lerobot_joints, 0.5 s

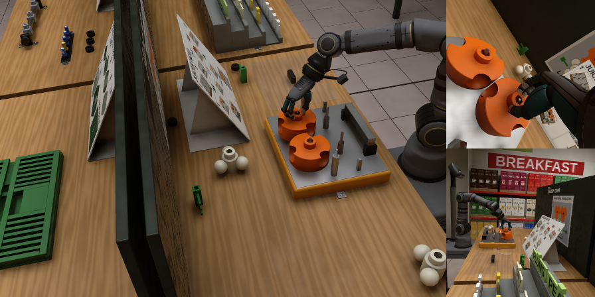R joints 26 -7 -6 113 33 51 -64, 422 -131 120, 1 -2 -100, 96 27 1, 25, tips 12 20 104, 18 57 105, 3 59 105. Torso joints 395. Base. Camera 770 867 949, -9 -74 -67, -98 19 -8
{"j1.pos": 25.8, "j2.pos": -7.0, "j3.pos": -6.5, "j4.pos": 112.8, "j5.pos": 33.1, "j6.pos": 51.5, "j7.pos": -64.3, "grip.pos": 32, "thumb_x.pos": 12.3, "thumb_y.pos": 19.8, "thumb_z.pos": 104.2, "index_x.pos": 18.0, "index_y.pos": 57.1, "index_z.pos": 105.2, "middle_x.pos": 3.0, "middle_y.pos": 58.6, "middle_z.pos": 104.9, "t1.pos": 395.4, "forward.pos": 0.0, "left.pos": 0.0, "turn_left.pos": 0.0}

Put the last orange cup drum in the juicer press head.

{"j1.pos": 25.6, "j2.pos": -6.9, "j3.pos": -6.6, "j4.pos": 114.1, "j5.pos": 33.7, "j6.pos": 50.3, "j7.pos": -65.4, "grip.pos": 35, "thumb_x.pos": 12.3, "thumb_y.pos": 18.8, "thumb_z.pos": 104.2, "index_x.pos": 17.9, "index_y.pos": 58.3, "index_z.pos": 105.2, "middle_x.pos": 3.1, "middle_y.pos": 59.6, "middle_z.pos": 104.9, "t1.pos": 395.4, "forward.pos": 0.1, "left.pos": 0.2, "turn_left.pos": 0.0}
